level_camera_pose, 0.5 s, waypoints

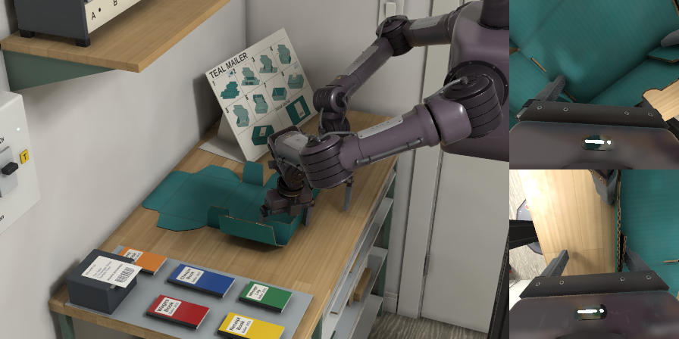R 183 1175 1729, -7 98 -16, -92 0 38, 100. L 67 1184 1632, -9 98 15, 92 2 39, 110. Base. Camera 1199, 0 53 85, 100 1 0
R546794682493598484408500538100 L517796658491598515592502539110 B500500500

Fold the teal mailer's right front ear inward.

R537775691493599485407499538110 L517799658494598516592500538110
